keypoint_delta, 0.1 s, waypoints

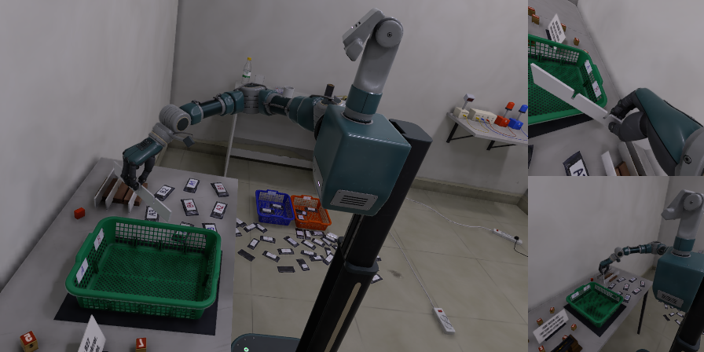R -250 618 907, -8 99 -10, -67 -13 -73, 0, tips 15 39 124, 23 54 125, 6 54 125, -10 42 56, -22 42 51. Base. Camera 784, 10 49 87, 98 -21 0

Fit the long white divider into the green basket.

R518499444506501497513501492t502511496i500495498m500495498r500500500l501499501 B499500500
